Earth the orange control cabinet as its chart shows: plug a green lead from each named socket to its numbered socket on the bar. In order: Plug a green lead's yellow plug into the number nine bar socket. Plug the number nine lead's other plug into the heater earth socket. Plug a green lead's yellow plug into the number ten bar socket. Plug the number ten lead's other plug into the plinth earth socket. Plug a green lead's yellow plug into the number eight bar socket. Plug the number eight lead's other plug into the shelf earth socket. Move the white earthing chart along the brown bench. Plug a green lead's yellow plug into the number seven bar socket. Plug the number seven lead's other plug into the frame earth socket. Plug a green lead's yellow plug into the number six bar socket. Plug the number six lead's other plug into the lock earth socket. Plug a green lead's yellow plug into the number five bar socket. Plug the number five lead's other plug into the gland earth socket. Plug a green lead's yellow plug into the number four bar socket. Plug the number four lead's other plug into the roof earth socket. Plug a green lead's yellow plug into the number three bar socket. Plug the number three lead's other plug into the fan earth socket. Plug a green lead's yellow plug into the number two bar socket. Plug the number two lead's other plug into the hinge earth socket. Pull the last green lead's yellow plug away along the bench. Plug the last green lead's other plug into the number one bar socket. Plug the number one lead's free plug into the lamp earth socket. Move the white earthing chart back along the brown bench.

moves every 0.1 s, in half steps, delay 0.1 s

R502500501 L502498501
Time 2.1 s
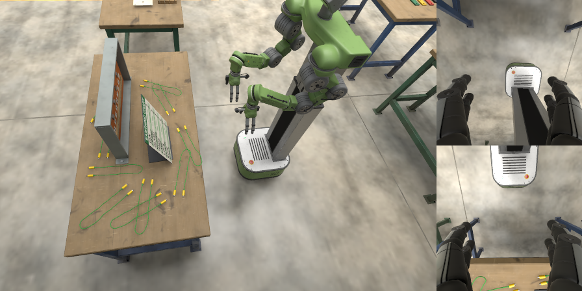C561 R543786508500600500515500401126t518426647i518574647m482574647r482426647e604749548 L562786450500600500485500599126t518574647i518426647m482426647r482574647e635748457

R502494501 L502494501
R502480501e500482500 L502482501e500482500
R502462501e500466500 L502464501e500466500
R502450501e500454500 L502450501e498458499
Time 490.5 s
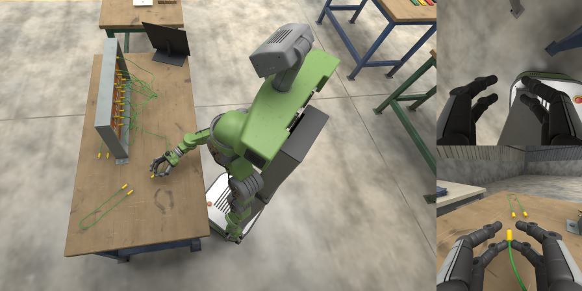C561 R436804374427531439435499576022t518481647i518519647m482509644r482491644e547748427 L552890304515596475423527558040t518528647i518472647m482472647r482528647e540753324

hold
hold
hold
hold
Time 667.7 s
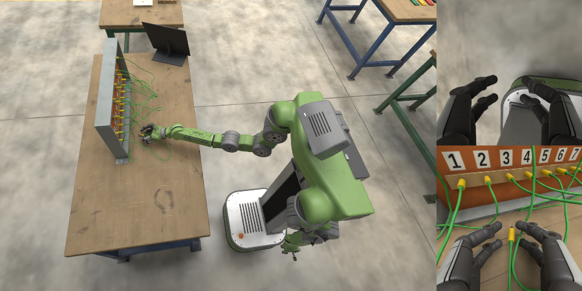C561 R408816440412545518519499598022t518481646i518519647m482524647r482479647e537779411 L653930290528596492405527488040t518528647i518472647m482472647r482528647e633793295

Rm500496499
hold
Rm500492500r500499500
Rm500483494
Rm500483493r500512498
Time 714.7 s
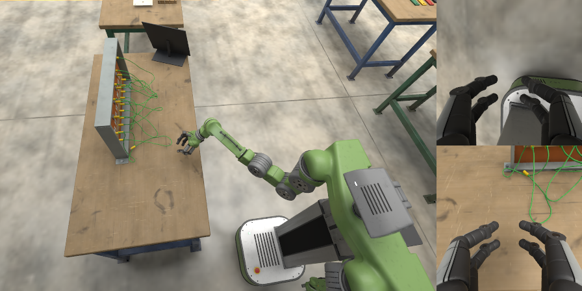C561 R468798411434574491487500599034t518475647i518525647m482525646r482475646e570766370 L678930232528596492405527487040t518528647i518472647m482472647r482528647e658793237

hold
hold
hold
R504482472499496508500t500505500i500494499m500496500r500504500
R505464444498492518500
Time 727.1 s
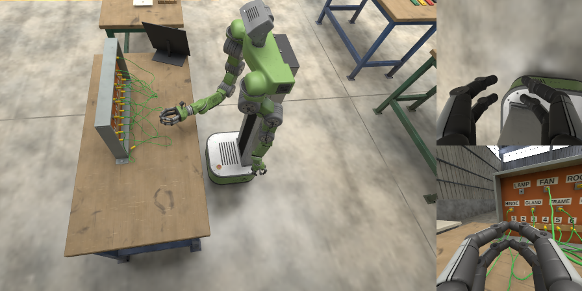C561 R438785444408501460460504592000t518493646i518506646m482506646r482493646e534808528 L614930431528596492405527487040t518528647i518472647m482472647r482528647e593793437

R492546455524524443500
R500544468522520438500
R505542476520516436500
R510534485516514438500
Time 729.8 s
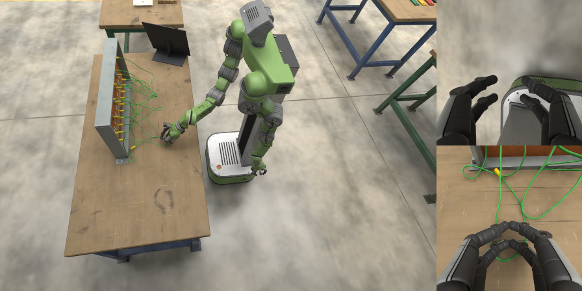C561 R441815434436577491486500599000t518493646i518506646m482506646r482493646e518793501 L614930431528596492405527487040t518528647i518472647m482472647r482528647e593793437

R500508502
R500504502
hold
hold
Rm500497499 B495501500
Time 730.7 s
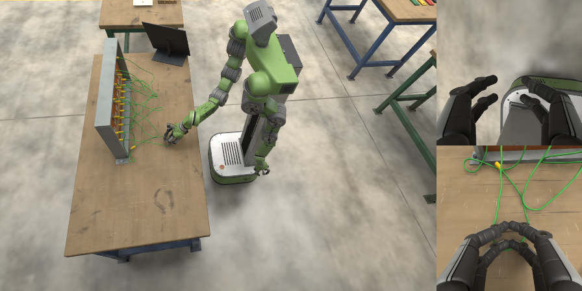C561 R454816434436576491487500599000t518493646i518506646m482506646r482493646e530793501 L627930431529596492405527487040t518528647i518472647m482472647r482528647e604793437

Rt500515493i500480489m500482490r500519490 B466505500
R500506500t500526484i500465476m500467477r500534477 B482503500
Rt500531479i500458467m500461469r500539469 B493507499
Rm500462470 B495518499
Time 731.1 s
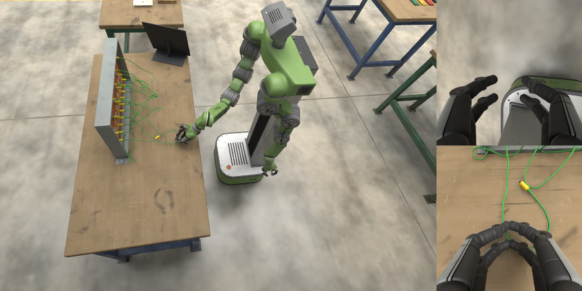C561 R463816433436576491486500599000t518496645i518505646m482505645r482495645e540793500 L635930430528596492404527487040t518528647i518472647m482472647r482528647e614793436

Rr500538470 B490532500
Rt500529480m500462471r500538471 B485542500
Rt500527482i500460470m500464473r500536473 B483545500
Rt500521487i500468478m500471481r500528481 B484542500
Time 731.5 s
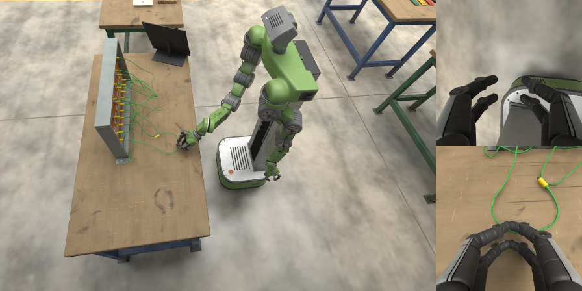C561 R469816418436577491486500599000t518496645i518505646m482505645r482495645e547793485 L642930415528596492405527488040t518528647i518472647m482472647r482528647e621793420

Rt500514491i500476486m500480488r500520488 B488532500
Rt500507495i500486493m500490494r500510494 B493517500
Rt500500499i500496498m500500499r500500499
R495502511t500500499i500498499m500501500r500499500
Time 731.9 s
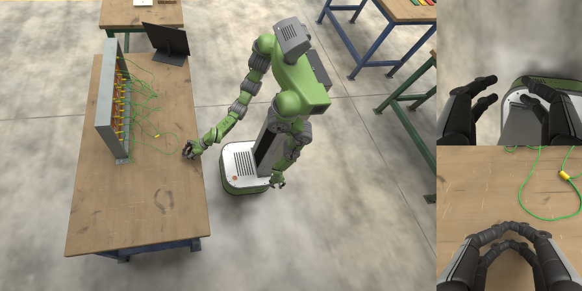C561 R474816409436577491486500599000t518494645i518505646m482506644r482494645e552793477 L647930406528596493405527487040t518528647i518472647m482472647r482528647e626793412

Rr500499500
Ri500498499
Rr500501500
hold
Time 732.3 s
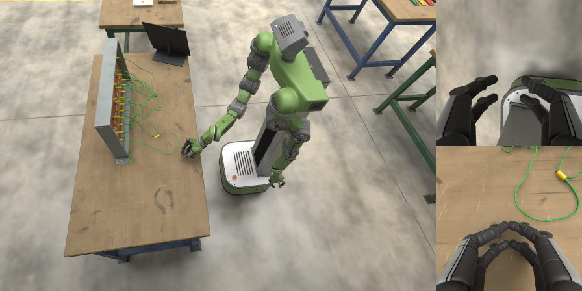C561 R473816410436577491487500599000t518493645i518506646m482507645r482493645e552793477 L647930407528596492405527488040t518528647i518472647m482472647r482528647e626793412

Rm500499500
Rr500501500
Rm500498500
hold
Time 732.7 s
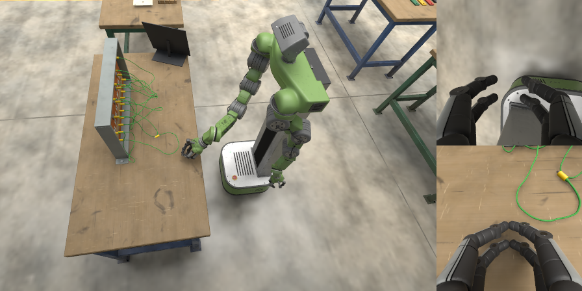C561 R474816410436577491486500599000t518493645i518506646m482507645r482493645e552793477 L647930407528596492405527487040t518528647i518472647m482472647r482528647e626793412

R500498500
R500488500t500495501i500505501m500505501r500496501
R500472502t500484501i500516501m500514501r500486501
R500450502t500480501i500521501m500519501r500481501
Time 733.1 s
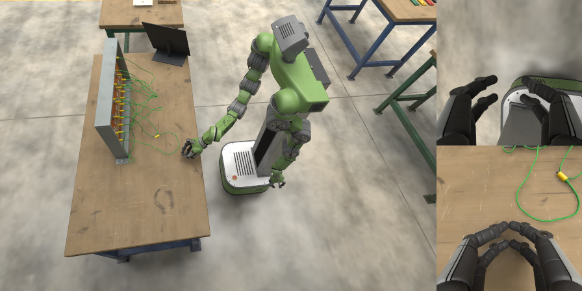C561 R474814410436577491486500599009t518487646i518511647m482512646r482488646e551792477 L647930407528596492405527487040t518528647i518472647m482472647r482528647e626793412

R500436502
R500430502t500494500
R500438502t500499500i500502500m500503500r500498500
R500464502t500501500
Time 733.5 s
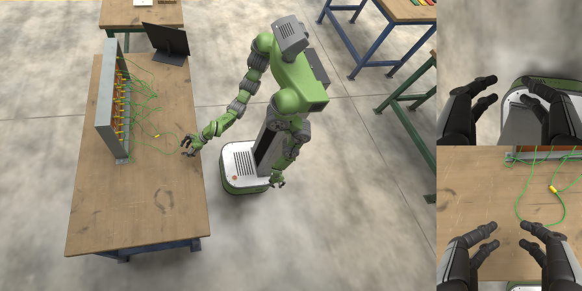C561 R474800410436577491486500599039t518473646i518527647m482526646r482474646e549788474 L647930407528596492405527487040t518528647i518472647m482472647r482528647e626793412

hold
R500498502t500501500m500499500
Rt500501500
R499498508500500502500i500499499
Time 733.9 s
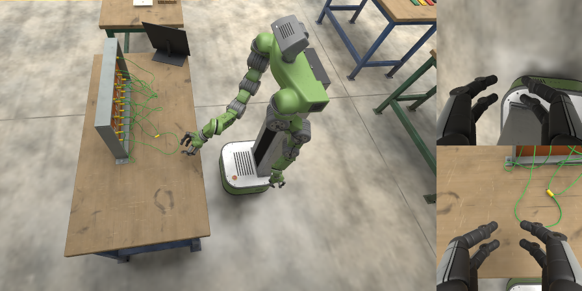C561 R474799410436577491486500599037t518474646i518527647m482526646r482474646e549787473 L647930407528596492405527487040t518528647i518472647m482472647r482528647e626793412

R498494532499496508500t500501500i500498499r500501500
R494488562498492514500
R485486599496484516500
R478486624496480518500
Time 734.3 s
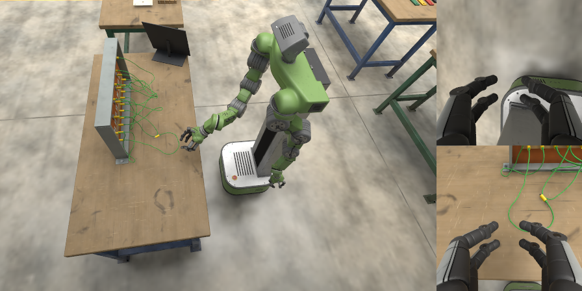C561 R472797421431571486480500598034t518475646i518525646m482525646r482475646e552793484 L647930407528596492405527487040t518528647i518472647m482472647r482528647e626793412

R473490636496478518500
R471494635496476516500
R467498633496478516500
R463500630494480515500e539528574
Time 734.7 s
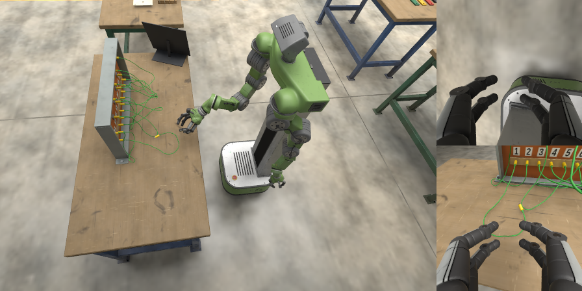C561 R466795450427562471463501593034t518475646i518525646m482525646r482475646e560802505 L647930407528596492405527487040t518528647i518472647m482472647r482528647e626793412

R460504626494482513500e529524554 Le502500500
R456508621494484513500
R453510619494486513500
R446514620494488513500
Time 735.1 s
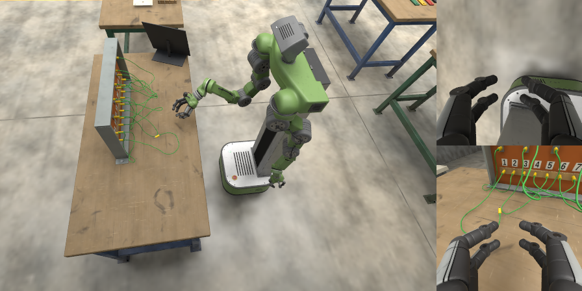C561 R457796475426553458451501587034t518475646i518525646m482525646r482475646e565806515 L647930407528596492405527487040t518528647i518472647m482472647r482528647e626793412

R436518619494490515500
R429524614492492515500
R422528607492496515500
R417530600492500515500
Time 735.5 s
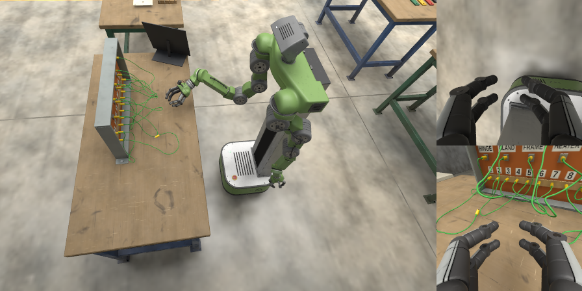C561 R440801502423541450446501584034t518475646i518525646m482525646r482475646e558806520 L647930407528596492405527487040t518528647i518472647m482472647r482528647e626793412

R414532586492504515500
R417534568492506513500
R434528546495506509500
R454520528497506506500
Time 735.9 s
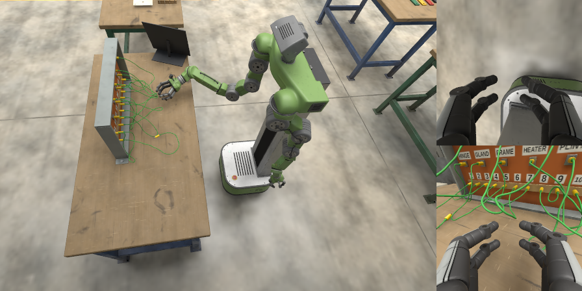C561 R425806515420532450448501585034t518475646i518525646m482525646r482475646e547805525 L647930407528596492405527487040t518528647i518472647m482472647r482528647e626793412

R476510511
hold
R502498496502502500500
R502500496
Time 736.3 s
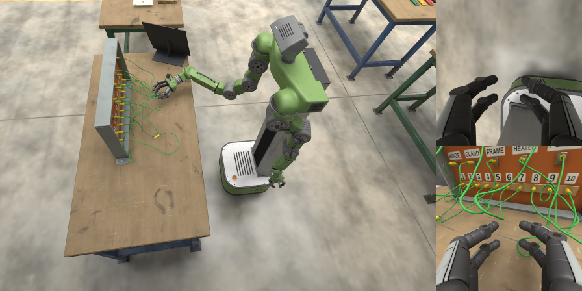C561 R422808517418531452449500586034t518475646i518525646m482525646r482475646e545804526 L647930407528596492405527487040t518528647i518472647m482472647r482528647e626793412

hold
B500501500
B500507500
B500517500
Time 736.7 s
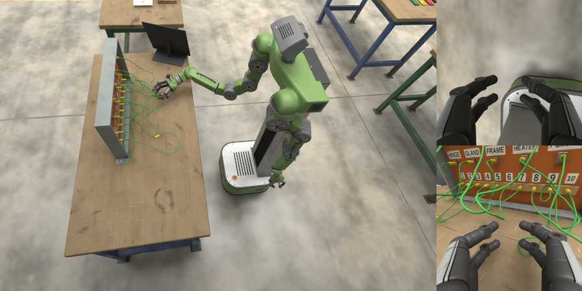C561 R422808516418531452450500586034t518475646i518525646m482525646r482475646e545804525 L647929406528596492405527487040t518528647i518472647m482472647r482528647e626793411

B500530500
B499541501
B499550501
B499557501
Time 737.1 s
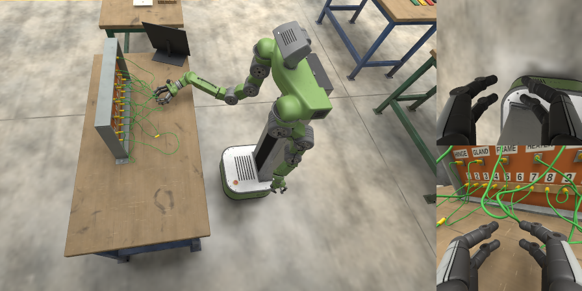C561 R424808499418531452449500586034t518475646i518525646m482525646r482475646e548804508 L649929390528596492405527487040t518528647i518472647m482472647r482528647e629793395

B500561501
B500564501
B500564501
B499562501
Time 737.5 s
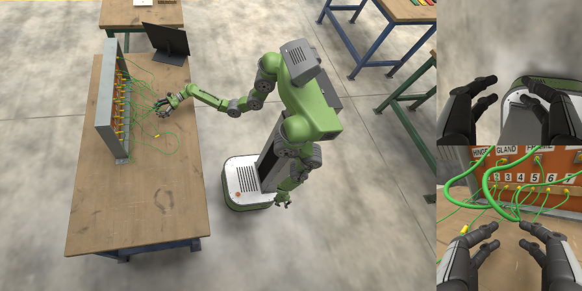C561 R427808472418531452449500586034t518475646i518525646m482525646r482475646e551804482 L653930364528596492405527487040t518528647i518472647m482472647r482528647e632793369

B499558501
B499551500
B500543500
B500533501
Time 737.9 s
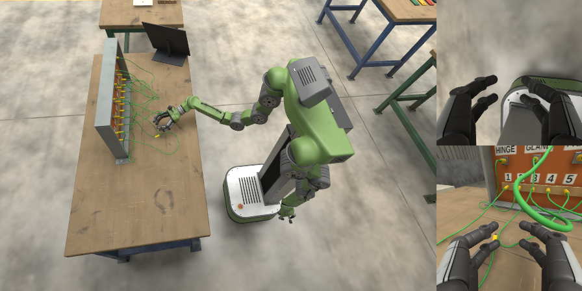C561 R431807449418531452449500586034t518475646i518525646m482525646r482475646e554804460 L656930341528596493405527487040t518528647i518472647m482472647r482528647e636793347

B500521501
B500509500
hold
hold
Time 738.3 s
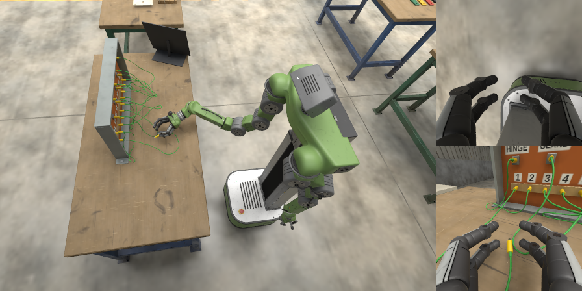C561 R431808444418531452449500586034t518475646i518525646m482525646r482475646e555804454 L657930336528596493405527487040t518528647i518472647m482472647r482528647e636793342

hold
hold
hold
hold
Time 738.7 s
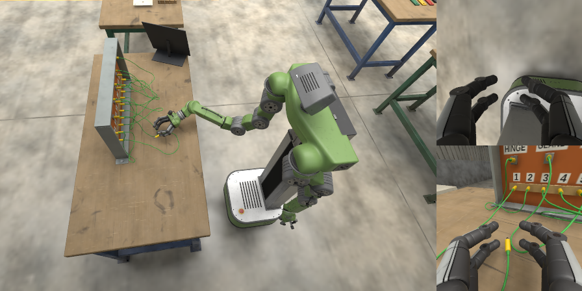C561 R431808444418531451449500586034t518475646i518525646m482525646r482475646e555804454 L657930336528596492405527487040t518528647i518472647m482472647r482528647e636793342

hold
hold
hold
hold
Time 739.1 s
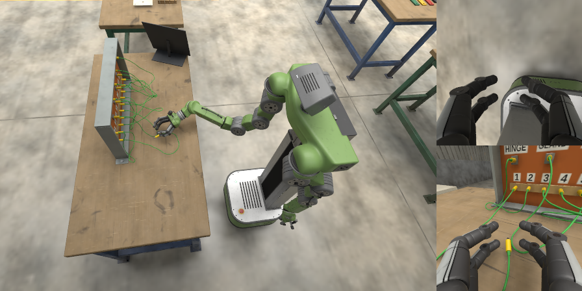C561 R431808444418531451449500586034t518475646i518525646m482525646r482475646e555804454 L657930336528596492405527487040t518528647i518472647m482472647r482528647e636793342

hold
R512476487503494496500
R524452475505488493500
R535444464507482491500
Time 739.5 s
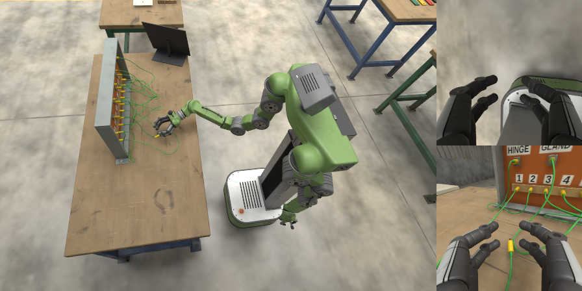C561 R434803442421534449446500584034t518475646i518525646m482525646r482475646e554803454 L657930336528596492405527487040t518528647i518472647m482472647r482528647e636793342

R539454463505480493500
R514490488500492498500
R481528518495508505500
R464536531493516509500
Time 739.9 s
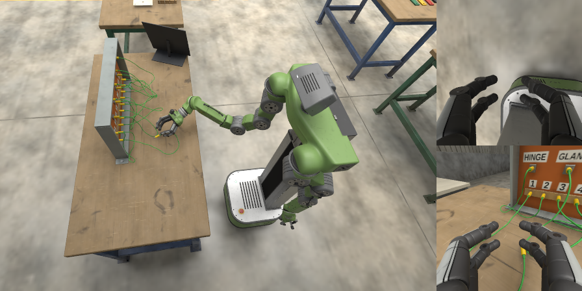C561 R436801439424535445442500581034t518475646i518525646m482525646r482475646e554803454 L657930336528596492405527487040t518528647i518472647m482472647r482528647e636793342

R465520532495518507500
R479506519497512506500
hold
hold
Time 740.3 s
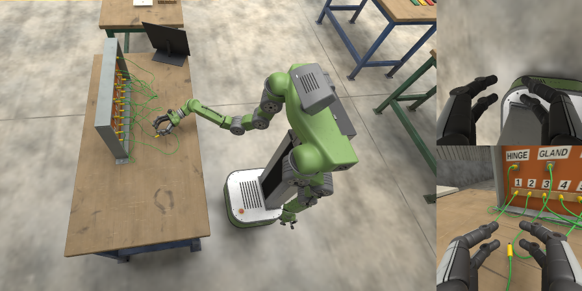C561 R431803443419531451448500586034t518475646i518525646m482525646r482475646e554803454 L657930336528596492405527487040t518528647i518472647m482472647r482528647e636793342

hold
hold
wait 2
R500498498
hold
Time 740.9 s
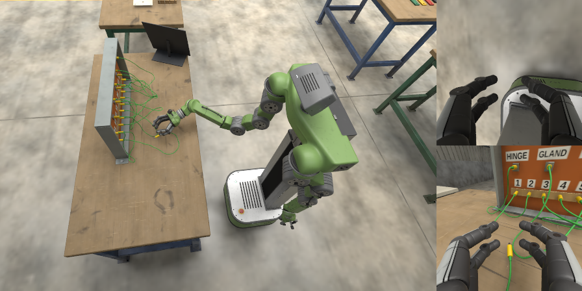C561 R431803443418531451449500586034t518475646i518525646m482525646r482475646e554803454 L657930336528596492405527487040t518528647i518472647m482472647r482528647e636793342

hold
hold
R525524511500496500500
R546548520500492498500
R540554517
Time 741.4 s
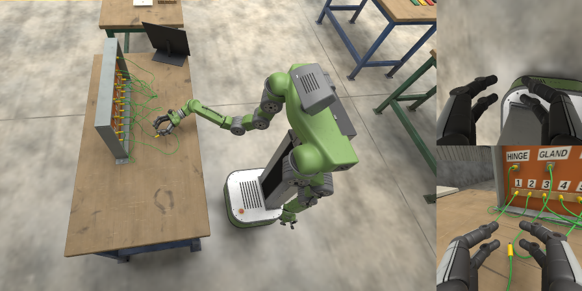C561 R434807445419531450447500585034t518475646i518525646m482525646r482475646e558805454 L657930336528596492405527487040t518528647i518472647m482472647r482528647e636793342

R519544509
R504534501500498500500
R494522497
R483510494
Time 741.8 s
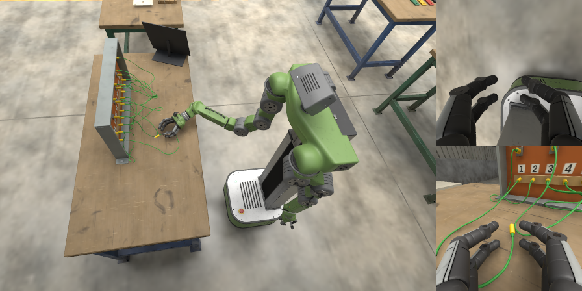C561 R438815446421531448445500584034t518475646i518525646m482525646r482475646e560806454 L657930336528596492405527487040t518528647i518472647m482472647r482528647e636793342

R471502490
R463500487
R457500486
R459500486
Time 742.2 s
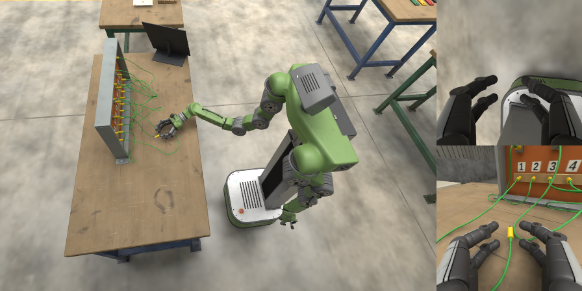C561 R432816444421531448445500583034t518475646i518525646m482525646r482475646e553804455 L657930336528596492405527487040t518528647i518472647m482472647r482528647e636793342

R467500490
R483500494
hold
R500500500
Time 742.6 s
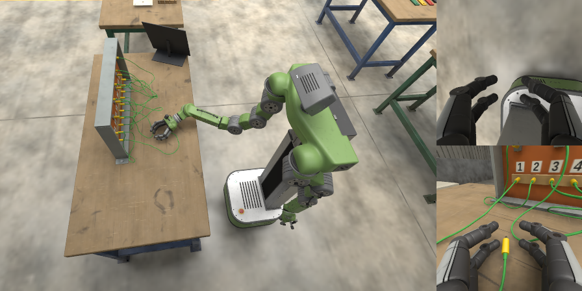C561 R426816442421531448445500583034t518475646i518525646m482525646r482475646e550803455 L657930336528596492405527487040t518528647i518472647m482472647r482528647e636793342

Rr500500501
R502500500t500502500i500498500m500498500r500502500
R510500501t500504500i500496500m500496500r500505500
R518498502t500504500m500496500r500505500
R524498505t500504500i500496500m500496500r500504500
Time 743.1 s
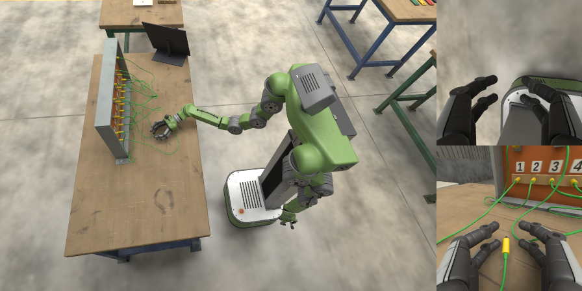C561 R427816442421532448445500584029t518478646i518523646m482523646r482478647e551803455 L657930336528596492405527487040t518528647i518472647m482472647r482528647e636793342

R525498507t500507498i500490497m500489497r500511497
R519500507t500517493i500476490m500475490r500525489
R511500506t500523490i500468484m500468484r500533483
Rt500494503i500508504m500509504r500490504
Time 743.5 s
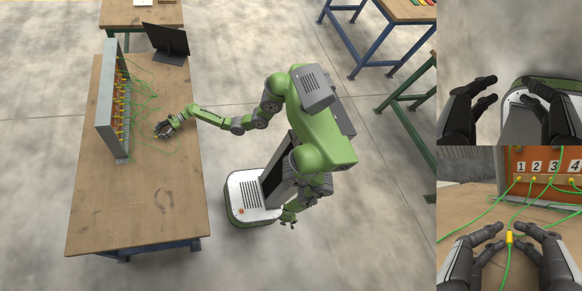C561 R431816444421532448445500584000t518491642i518506640m482509643r482491643e555805455 L657930336528596492405527487040t518528647i518472647m482472647r482528647e636793342

Rm500512505r500487505
Rm500514505r500485505
R500500500m500508502r500492502
Rm500490500r500510500
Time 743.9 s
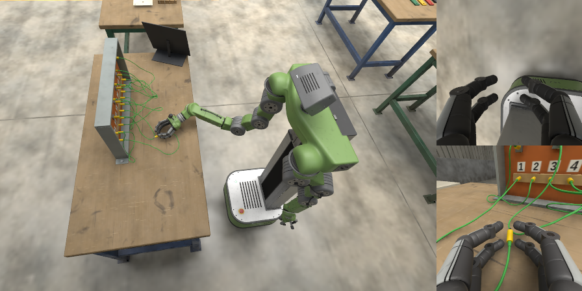C561 R432816444421531448445500584020t518482646i518518646m482520647r482480647e555805455 L657930336528596492405527487040t518528647i518472647m482472647r482528647e636793342

Rm500482493r500518493
Rm500484494r500516494
Rm500491495r500509495
Rm500495498
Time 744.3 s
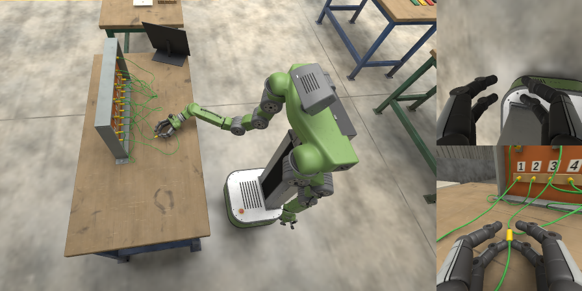C561 R432816444421531448445500584021t518481647i518519647m482509644r482491644e555805455 L657930336528596492405527487040t518528647i518472647m482472647r482528647e636793342

hold
Rr500506498
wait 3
R500490500
R500480500
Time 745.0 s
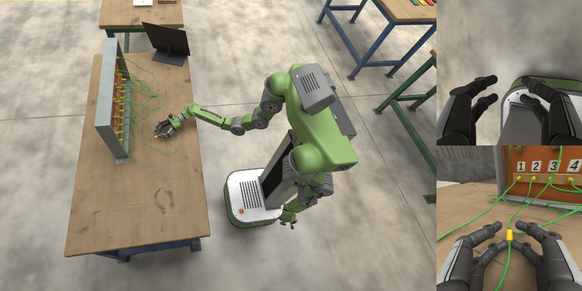C561 R432816444421532448445500584021t518481647i518519647m482510644r482491644e555805455 L657930336528596492405527487040t518528647i518472647m482472647r482528647e636793342

R502464500
R502454500
R500456500
R500464500
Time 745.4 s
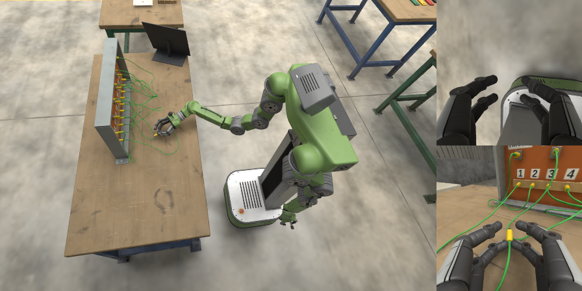C561 R432808444421531448445500584021t518481647i518519647m482510644r482491644e554803455 L657930336528596492405527487040t518528647i518472647m482472647r482528647e636793342

R500480500
R500492500
hold
hold
R527490508
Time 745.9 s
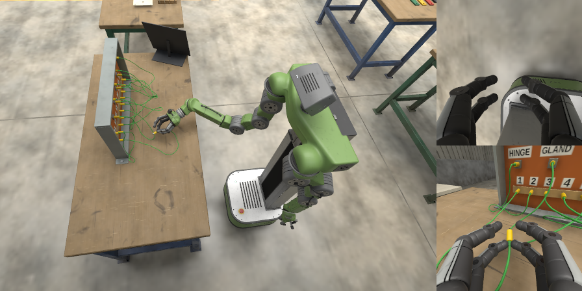C561 R432805444421532448445500584021t518481647i518519647m482510644r482491644e553803455 L657930336528596492405527487040t518528647i518472647m482472647r482528647e636793342

R549476509500496502500
R533448476497486504500
R498418439495478505500
R459410426495484505500
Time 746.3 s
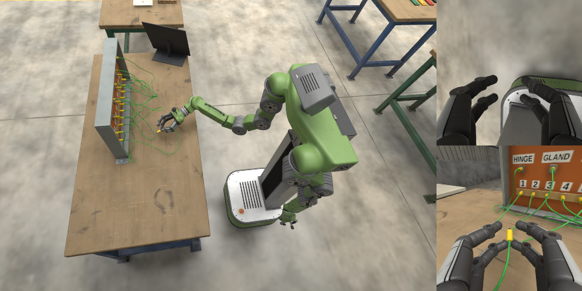C561 R438797441423529443440500580022t518481647i518519647m482510644r482491644e554802455 L657930336528596492405527487040t518528647i518472647m482472647r482528647e636793342

R436414437495498505500
R425408470498524502500
R427400502500546498500
R431390519502556498500
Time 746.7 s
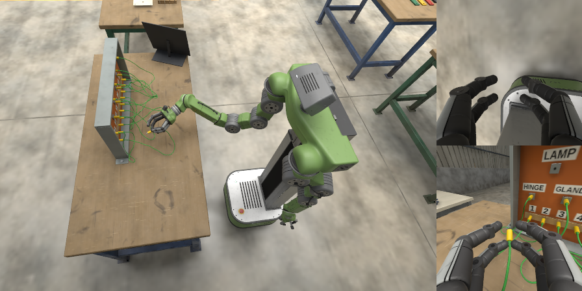C561 R424778431419527447445500584022t518481647i518519647m482510644r482491644e541794452 L657930336529596492405527487040t518528647i518472647m482472647r482528647e636793342

R433388521503556496500
R423402514503548496500
R416426509502538498500
R423458502500524498500
